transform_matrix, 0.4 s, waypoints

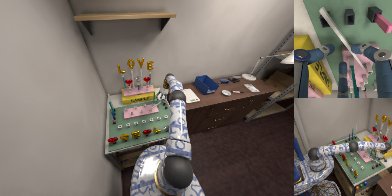R 664 -172 97, -2 24 -97, -82 56 15, 36, tips 0 -26 147, 22 13 147, -23 13 146. Base. Head -14 45. Camera 19 131 814, 68 -17 -71, -24 -97 0
matrix: -0.577 -0.817 -0.018 0.664 -0.795 0.556 0.242 -0.172 -0.187 0.154 -0.970 0.097; gripper: 0.036; thumb: 0.000 -0.026 0.147; index: 0.022 0.013 0.147; middle: -0.023 0.013 0.146
base: 0.000 0.000 0.000
head: -0.245 0.787

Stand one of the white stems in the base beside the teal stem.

matrix: -0.575 -0.818 -0.016 0.663 -0.796 0.555 0.241 -0.171 -0.188 0.152 -0.970 0.091; thumb: 0.000 -0.025 0.147; index: 0.021 0.013 0.147; middle: -0.023 0.013 0.147
